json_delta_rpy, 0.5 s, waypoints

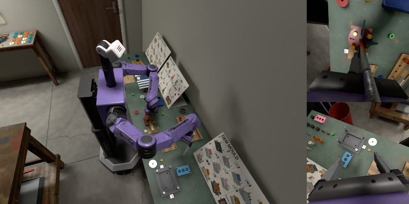R 433 -408 205, -40 -40 -83, -70 72 0, 94. L 307 -99 126, 0 0 -100, 99 15 0, 4. Base. Camera 177 -778 1171, 13 62 -78, 99 -16 4

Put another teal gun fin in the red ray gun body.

{"right": {"position": {"x": -0.1, "y": 0.4, "z": 0.0}, "rotation": {"roll": -0.1, "pitch": 0.4, "yaw": 0.0}}, "left": {"position": {"x": 0.3, "y": -0.3, "z": -4.1}, "rotation": {"roll": 0.0, "pitch": 0.0, "yaw": 0.5}, "grip": 0.00}, "base": {"forward": 0.2, "left": 0.0, "turn_left": 0.0}}
